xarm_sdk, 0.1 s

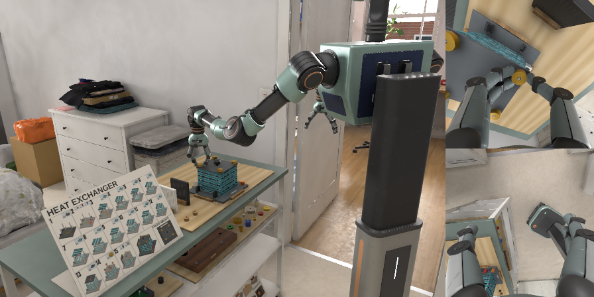R 583 -169 226, -1 0 -100, -83 -56 1, 126, tips 0 -80 143, 12 78 144, -12 79 144. L 531 495 155, 0 0 -100, 45 89 0, 17, tips 0 18 146, 12 -16 147, -12 -16 147. Base. Camera -940 847 759, 90 -28 -33, -31 -95 -3
right.set_servo_cartesian([582.7, -168.9, 226.5, 179.6, 0.0, -56.0])
right.set_gripper_position(850)
right.move_thumb(0.0, -79.9, 142.7)
right.move_index(11.5, 78.5, 143.9)
right.move_middle(-11.5, 78.8, 143.9)
left.set_servo_cartesian([531.1, 495.4, 154.7, -179.9, 0.0, 153.5])
left.set_gripper_position(116)
left.move_thumb(0.0, 18.3, 146.1)
left.move_index(11.5, -16.3, 146.5)
left.move_middle(-11.5, -15.8, 146.5)
base.move(0.0, 0.0, 0.0)

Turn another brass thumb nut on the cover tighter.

right.set_servo_cartesian([583.1, -168.2, 226.4, 179.5, 0.1, -56.0])
right.move_thumb(0.0, -79.0, 143.0)
right.move_index(11.5, 78.8, 143.7)
right.move_middle(-11.5, 79.1, 143.7)
left.set_servo_cartesian([530.4, 495.3, 149.8, -179.8, 0.0, 151.4])
left.set_gripper_position(6)
left.move_thumb(0.0, 3.6, 139.0)
left.move_index(11.5, -8.7, 142.5)
left.move_middle(-11.5, -7.5, 142.5)
base.move(-0.1, 0.0, 0.0)
